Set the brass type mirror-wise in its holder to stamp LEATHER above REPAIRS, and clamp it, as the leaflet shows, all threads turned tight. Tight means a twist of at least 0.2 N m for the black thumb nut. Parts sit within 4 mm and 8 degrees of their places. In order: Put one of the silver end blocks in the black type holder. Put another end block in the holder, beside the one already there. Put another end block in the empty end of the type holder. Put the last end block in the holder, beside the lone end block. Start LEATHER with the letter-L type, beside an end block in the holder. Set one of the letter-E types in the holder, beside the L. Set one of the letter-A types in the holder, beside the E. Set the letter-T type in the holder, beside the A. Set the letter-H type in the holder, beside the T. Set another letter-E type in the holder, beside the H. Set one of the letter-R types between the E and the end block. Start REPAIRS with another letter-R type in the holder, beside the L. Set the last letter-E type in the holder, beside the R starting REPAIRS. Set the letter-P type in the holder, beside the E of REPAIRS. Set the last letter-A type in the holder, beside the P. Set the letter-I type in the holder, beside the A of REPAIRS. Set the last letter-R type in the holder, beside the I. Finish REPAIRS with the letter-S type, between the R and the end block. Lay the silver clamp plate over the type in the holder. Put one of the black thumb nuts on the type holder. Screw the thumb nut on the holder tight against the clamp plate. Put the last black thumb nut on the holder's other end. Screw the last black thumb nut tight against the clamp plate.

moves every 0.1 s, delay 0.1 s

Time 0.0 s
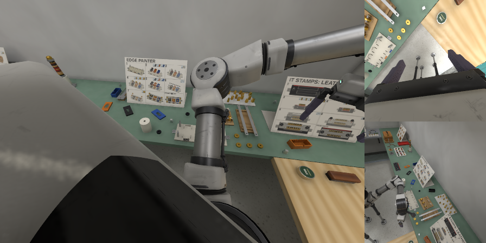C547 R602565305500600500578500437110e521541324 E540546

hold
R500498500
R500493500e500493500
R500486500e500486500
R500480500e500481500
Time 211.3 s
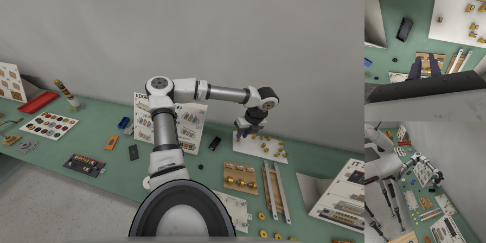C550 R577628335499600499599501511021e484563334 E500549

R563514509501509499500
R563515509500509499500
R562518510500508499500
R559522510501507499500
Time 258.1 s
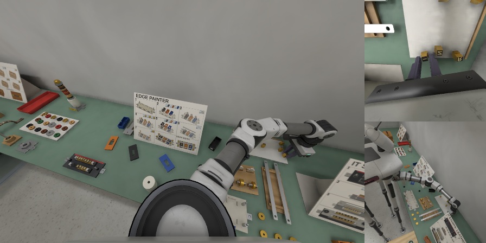C550 R650664330500600499503501600021e562592314 E500549

hold
R500500500500500500479
hold
hold
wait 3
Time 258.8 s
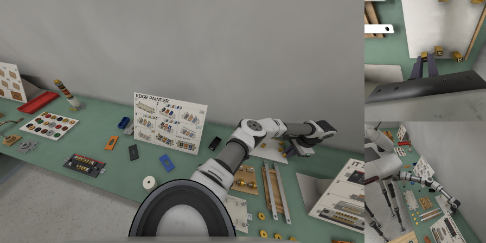C550 R650664330500600499503501600012e562593314 E500549

hold
hold
R500482500
R498463500500499500500
R486452500500495500500
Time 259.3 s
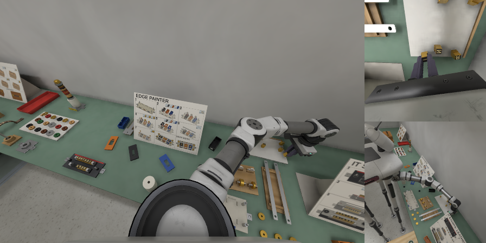C550 R650658330500600500503500600012e562591314 E500549

R471452498500492500500
R457459498500490500500
R446468497499488501500
R441474497499487501500
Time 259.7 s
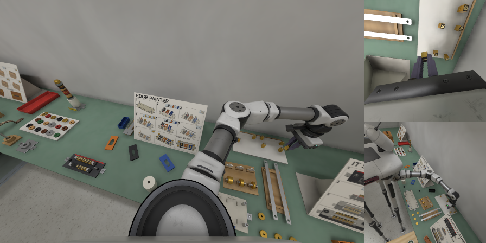C550 R636640329501600501490499600012e548581325 E500549

R439477496499486501500
R438480496499486501500
R438482496499485501500e441495513
R437484496499484501500
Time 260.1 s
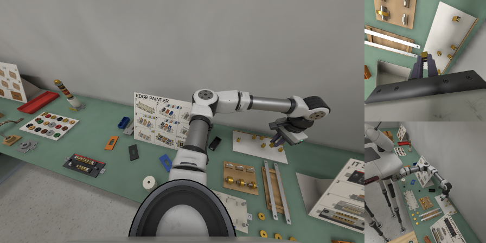C550 R609630327501600500470500595012e523576335 E500549

R437486497499483501500
R436487497499482501500
R436489496499482500500
R436491496499482500500e435500490
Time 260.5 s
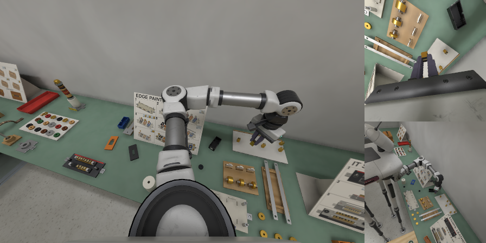C550 R582624325500600500446500584012e496573337 E500549

R436493496499481501500
R436495496499480501500
R435496497500480501500
R435497497500480500500
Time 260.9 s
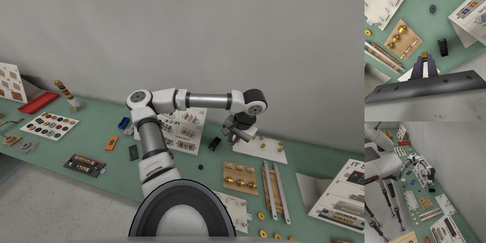C550 R554622323501600500425500566012e468574330 E500549

R435499496499479500500e437507458
R435500497499479501500e439510452
R435500497499479501500
R435500497500479500500e448499436
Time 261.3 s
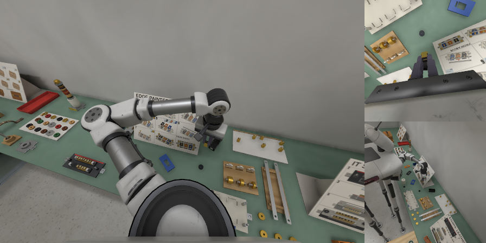C550 R525621321500600500408500540012e440575312 E500549

R435500496500478500500e452487427
R435500496500478501500
R436500497500479500500
R436500497500479500500
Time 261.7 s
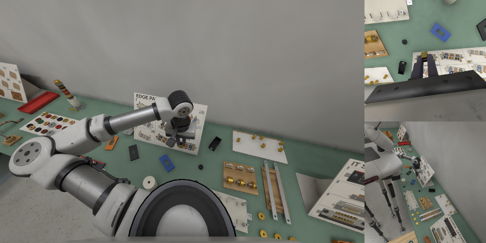C550 R497621319500600500400500508012e419573281 E500549

R436500497500479500500
R436500497500479501500e492498436
R435500497499479501500e498485441
R435500497499480501500
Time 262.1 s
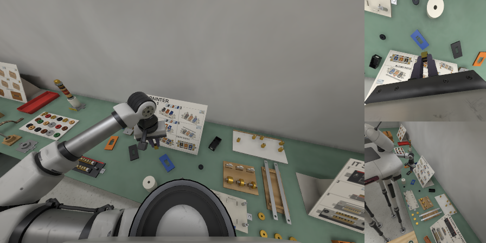C550 R469621317501600500403501476012e413575250 E500549

R435502497500480501500
R436504497500480500500
R436505497500481500500
R436507497500482501500
